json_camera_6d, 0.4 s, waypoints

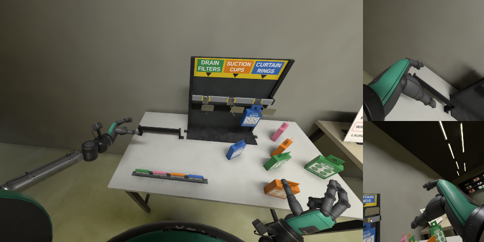R 392 197 379, 43 -71 56, 52 -32 -79, 96, tips 15 -12 123, 24 105 124, 6 106 125, -10 40 66, -21 39 60. L -257 27 647, 76 -9 64, 57 56 -60, 96, tips 15 12 123, 24 -105 125, 6 -107 125, -10 -40 66, -21 -39 59. Base. Head 6 43. Camera 653, 0 -73 -69
{"right": {"position": [0.392, 0.197, 0.379], "rotation": [-0.742, -0.629, -0.230, 0.518, -0.320, -0.793], "gripper": 0.096, "thumb": [0.015, -0.012, 0.123], "index": [0.024, 0.105, 0.124], "middle": [0.006, 0.106, 0.125], "ring": [-0.010, 0.040, 0.066], "little": [-0.021, 0.039, 0.060]}, "left": {"position": [-0.257, 0.027, 0.647], "rotation": [0.305, -0.823, -0.479, 0.567, 0.561, -0.603], "gripper": 0.096, "thumb": [0.015, 0.012, 0.123], "index": [0.024, -0.105, 0.125], "middle": [0.006, -0.107, 0.125], "ring": [-0.010, -0.040, 0.066], "little": [-0.021, -0.039, 0.059]}, "base": [0.000, 0.000, 0.000], "head": [0.099, 0.751]}

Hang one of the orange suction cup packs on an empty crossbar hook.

{"right": {"position": [0.410, 0.276, 0.418], "rotation": [-0.415, -0.848, -0.330, 0.824, -0.197, -0.531], "gripper": 0.096, "thumb": [0.015, -0.012, 0.123], "index": [0.023, 0.106, 0.124], "middle": [0.006, 0.106, 0.125], "ring": [-0.010, 0.040, 0.066], "little": [-0.021, 0.038, 0.060]}, "left": {"position": [-0.257, 0.027, 0.647], "rotation": [0.305, -0.823, -0.479, 0.567, 0.561, -0.603], "gripper": 0.096, "thumb": [0.015, 0.012, 0.123], "index": [0.024, -0.105, 0.125], "middle": [0.006, -0.107, 0.125], "ring": [-0.010, -0.040, 0.066], "little": [-0.021, -0.039, 0.059]}, "base": [0.000, 0.000, 0.000], "head": [0.099, 0.750]}
